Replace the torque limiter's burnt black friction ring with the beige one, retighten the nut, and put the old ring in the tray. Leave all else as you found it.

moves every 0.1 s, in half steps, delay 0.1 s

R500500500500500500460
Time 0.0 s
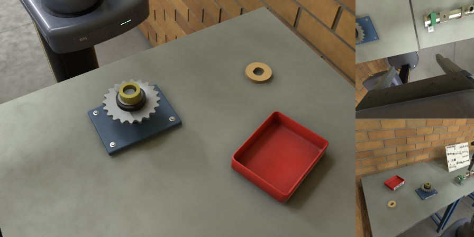C552 R395598373499600499416499446110e423519450

R518506500500510500460
R547514501500526498460
R573522503502536499465
R590528503502538500500
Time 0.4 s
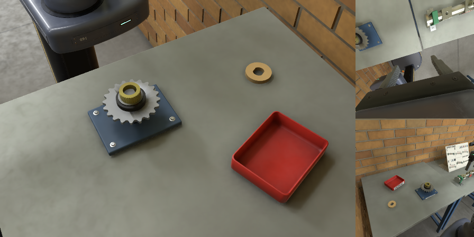C552 R402600373500600500410500457082e424519450

R598532503500538500500
R602532502500540500500
R600532501500540500500
R598532501500538500500
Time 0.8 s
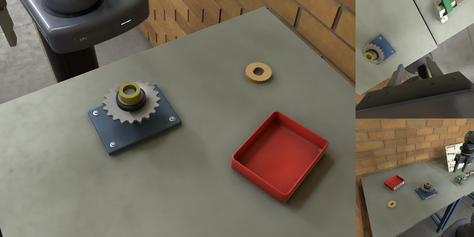C552 R423607373499600500401499485060e428518451

R598532503500538498500
R600532503500540498500
R598532503498540500500
R598532501498538500500
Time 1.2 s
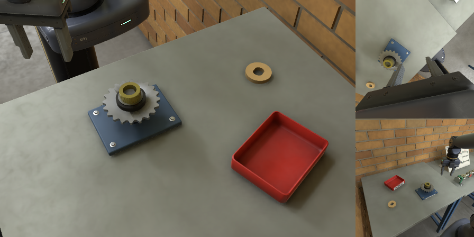C552 R445614374499600500401499514060e432519449

R600532501500538498500
R597530500500538498500
R588528500500540500500
R572524501500540500500
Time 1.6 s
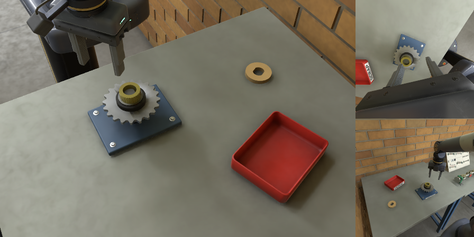C552 R466621374499600500409499542060e439521443

R541514500499528498500
R515504499499512498500
hold
hold
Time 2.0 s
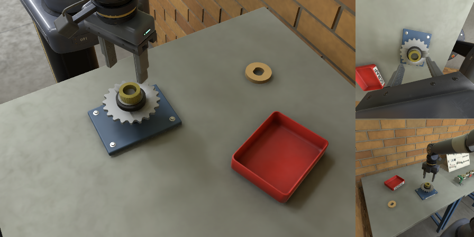C552 R474624374500600500418500557060e443523440

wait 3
R498498501
hold
hold
R498502500
R498522500500508500500
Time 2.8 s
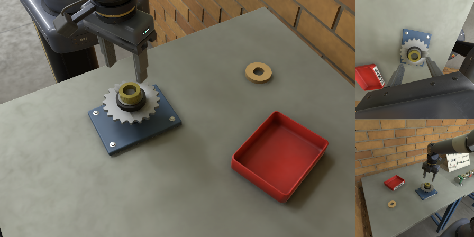C552 R474624374500600500418500557060e443523440

R498542500500516500500
R498550500500518500500
R498548500500518500500
R500542502500518500500
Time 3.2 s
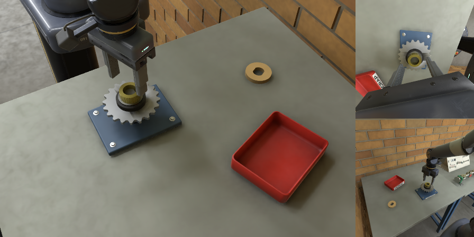C552 R474632374500600500424500565060e444524436

R500532502500516500500
R500518502500510500500
hold
hold
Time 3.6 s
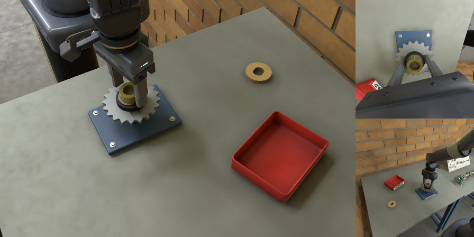C552 R474639374500600500431500572060e446526432

R498498500500500500460
R498498500500500500460
R498500501500500500460
R500500502500500500460
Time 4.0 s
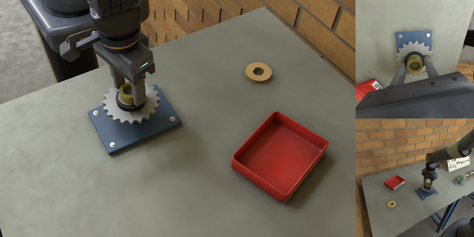C552 R474638374500600500431500572044e446526432

R500498500500500500461
hold
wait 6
R500498502500454500500
R500498502500406498500
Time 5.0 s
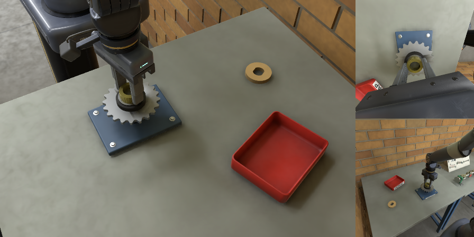C552 R474638374500600500428500570038e446526432

R500498502500390498500
R500498502500390498500
R500498502500390498500
R500498502500390498500
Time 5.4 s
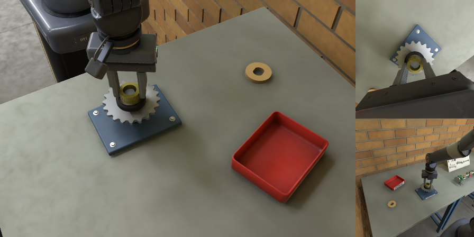C552 R474638374499600500400499495038e447526432

R500498502500390498500
R498498501500390498500
R498498501503390497500
R498498501503390497500
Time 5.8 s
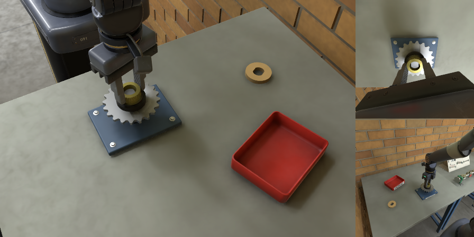C552 R474638374499600499437499422038e447526433

R498498501502390499500
R498498501502390499500
R498498501502388499500
R498498500502390499500
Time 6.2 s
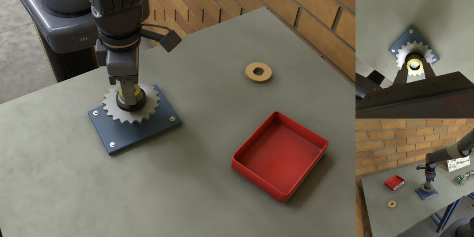C552 R474638374500600499515499401038e446526433

R498498500502390499500
R498498500500388498500
R498498500500390500500
R498498500500388500500
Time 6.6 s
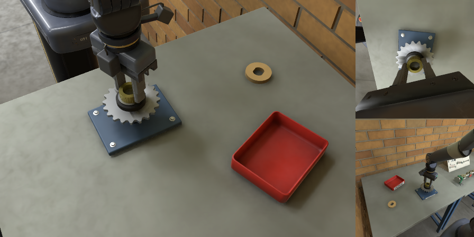C552 R474638374500600500584500445038e446526433

R498498500500390498500
R498498500500396498500
R499498498500434498500
hold
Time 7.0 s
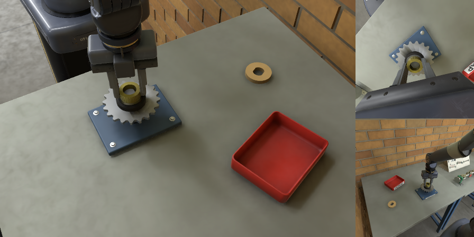C552 R474638374500600500598500519038e446526433

hold
hold
R499498498500500498514
R499498498500500498507
hold
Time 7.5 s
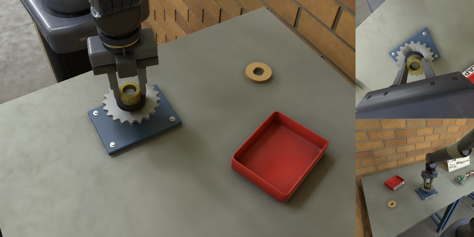C552 R474638374500600500597500523040e446526433

R500500502
R500500502500526500500
R500498502500570502500
R500498502500600502500
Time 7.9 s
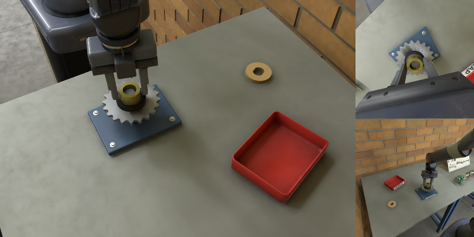C552 R474638374500600500599500515045e446526432

R500500502500608500500
R498500500500610500500
R498498500500612502500
R500498502500610502500
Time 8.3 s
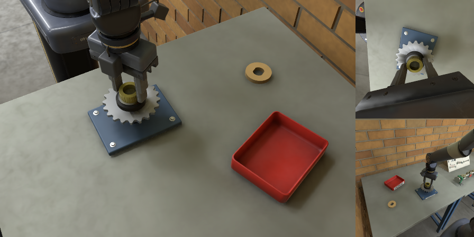C552 R474638374500600500580500440045e446526433

R500500502500610500500
R498500501500610500500
R498500500500610502500
R500498500500612502500
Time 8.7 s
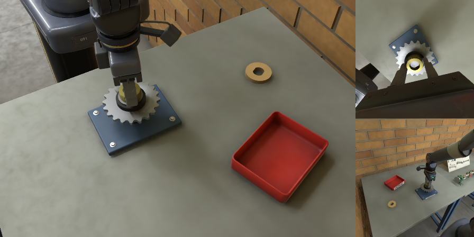C552 R474638374500600500511500401045e446526433

R500498502500610500500
R498498501500612500500
R498500500500610500500
R500500500500610500500
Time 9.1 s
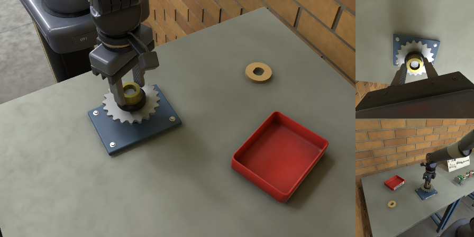C552 R474638374500600500433500426045e446526433

R500500502500610500500
R500498502500610500500
R498498500500610500500
R498498500501612502500
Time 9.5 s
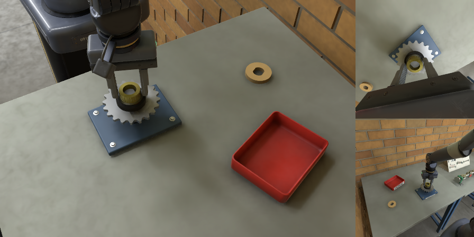C552 R474638374500600500400500499045e446526433

R498500501501612502500
R500500502500610500500
R500500502498610500500
R500498500500612502500
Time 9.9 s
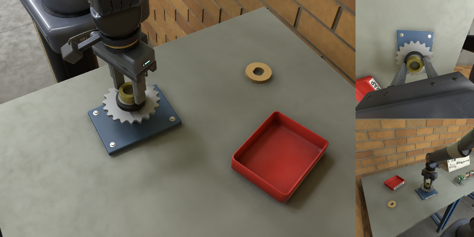C552 R474638374500600500433500574045e446526433

R500498500500612502500
R498500500500610500500
R498500501500610500500
R498498501500584500500
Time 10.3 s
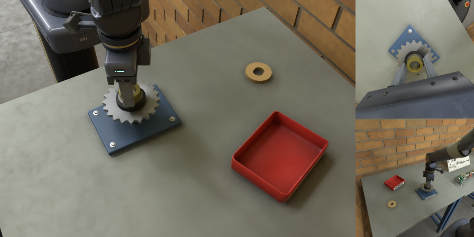C552 R474638374500600500510500599045e446526433

R500498502500542500500
hold
hold
R498500500500500502460
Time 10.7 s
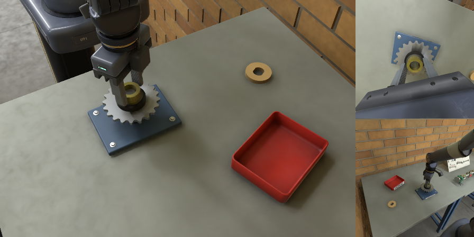C552 R474638374500600500548499588045e446526433

R498500500500500502460
R500500500500498500460
R500498502
hold
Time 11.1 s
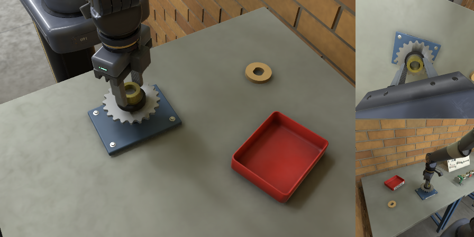C552 R474638374500600500547500588045e446526432

hold
R498500500500500500460
R498500500500500500490
R498500500500476500490
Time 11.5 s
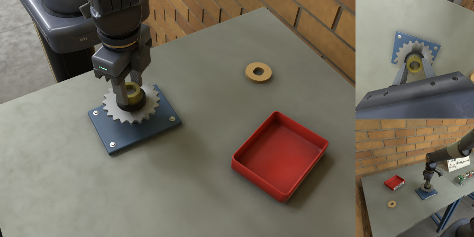C552 R474638374500600500547500588039e446526433

R498500500500432498490
R498500500500400498500
R498500500500390498500
R498500500500386498500
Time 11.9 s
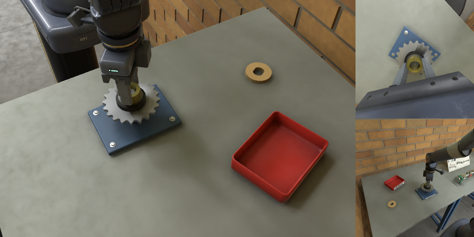C552 R474638374500600500506500600039e446526433

R498500500500388498500
R498500500500390498500
R498500500500388498500
R498500500500388498500
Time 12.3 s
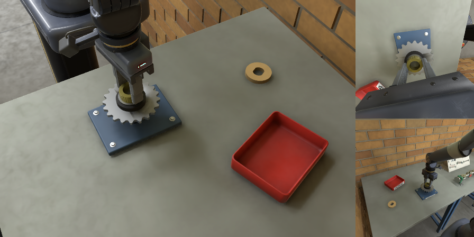C552 R474638374500600500429500571039e446526433

R498500500500386500500
R498500500499388498500
R498500500499388498500
R498500500500390498500
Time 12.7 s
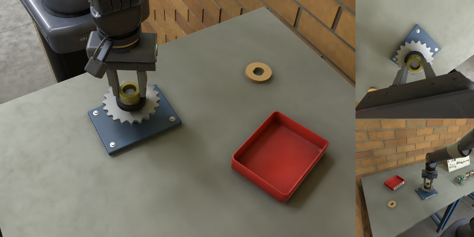C552 R474638374500600500400500495039e446526433

R498500500500390498500
R498500500500388498500
R498500500500388498500
R498500500500390498500
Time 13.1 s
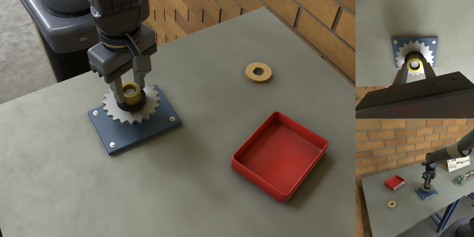C552 R474638374499600500437500422039e446526433

R498500500500388498500
R498500500500390498500
R498500500500388498500
R498500500500388498500
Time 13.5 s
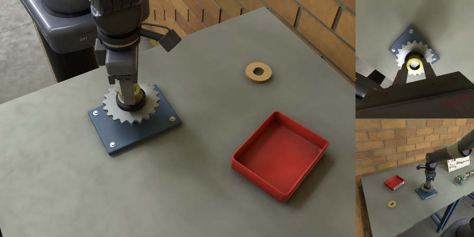C552 R474638374500600500515500401039e446526433

R498500500500390498500
R498500500500388498500
R498500500500388500500
R498500500500388500500
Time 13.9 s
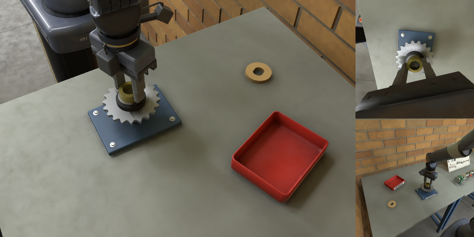C552 R474638374500600500583500445039e446526433

R498500500500390498500
R498500500500412498500
R498500500498458500500
hold
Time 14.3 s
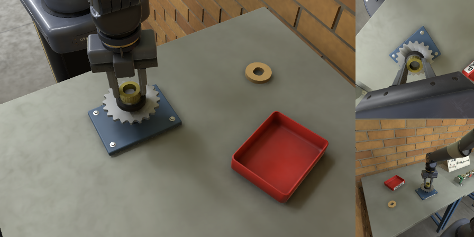C552 R474638374500600501598500518039e446526433

hold
R498500500500500500514
R498500500500500500506
hold
